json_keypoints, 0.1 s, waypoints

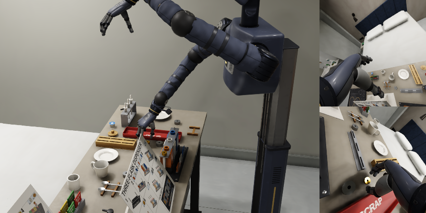R 470 -278 36, 0 0 -100, 91 42 0, 38, tips 15 20 124, 24 73 126, 7 73 126, -10 40 66, -22 40 59. L 591 -109 676, 0 0 -100, -100 0 0, 96, tips 15 12 123, 21 -106 124, 4 -106 125, -13 -107 122, -28 -104 102. Base. Camera 625 1643 1183, -11 -89 -45, -99 13 -2
{"right": {"points": [469.8, -278.0, 156.2, 443.8, -289.9, 36.1, 496.3, -265.6, 36.3], "thumb": [14.8, 20.1, 124.4], "index": [23.7, 72.8, 125.5], "middle": [6.8, 73.1, 125.6], "ring": [-10.0, 39.8, 66.2], "little": [-21.7, 39.6, 59.0]}, "left": {"points": [590.8, -109.3, 795.7, 532.7, -109.2, 675.8, 648.7, -109.2, 675.7], "thumb": [15.0, 12.0, 123.1], "index": [21.1, -105.7, 124.2], "middle": [4.0, -106.2, 125.3], "ring": [-12.6, -106.9, 121.5], "little": [-28.2, -104.4, 102.2]}, "base": [0.0, 0.0, 0.000]}

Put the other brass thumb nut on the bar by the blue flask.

{"right": {"points": [466.9, -273.7, 141.0, 449.0, -282.2, 20.9, 485.9, -265.2, 21.1], "thumb": [14.8, 32.1, 124.4], "index": [23.7, 61.8, 125.5], "middle": [6.8, 62.1, 125.6], "ring": [-10.0, 39.9, 65.6], "little": [-21.5, 39.6, 59.1]}, "left": {"points": [590.8, -108.9, 795.7, 532.8, -108.9, 675.7, 648.8, -108.8, 675.7]}, "base": [0.3, 0.0, 0.000]}
